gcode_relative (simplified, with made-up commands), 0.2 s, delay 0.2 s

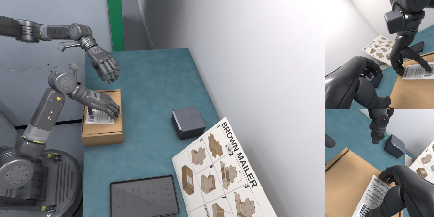R 483 -13 955, 0 1 -100, 100 -9 0, 86, tips 15 -4 125, 21 97 126, 4 98 125, -13 98 122, -27 95 107. L 511 98 1029, 27 -45 -85, -43 74 -53, 60, tips 15 -9 124, 21 -84 125, 4 -84 125, -12 -85 122, -28 -87 109. Base. Camera 549 -560 1671, 20 58 -79, 97 -21 9

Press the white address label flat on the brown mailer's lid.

T1 G91 G1 X-8.0 Y-26.2 Z18.9 A-0.1 B-1.4 C1.8 S87.2
T1 M100 (middle) 0.0 -6.9 0.2
T2 G91 G1 X0.4 Y0.0 Z-0.2 A0.0 B0.0 C0.0 S60.3
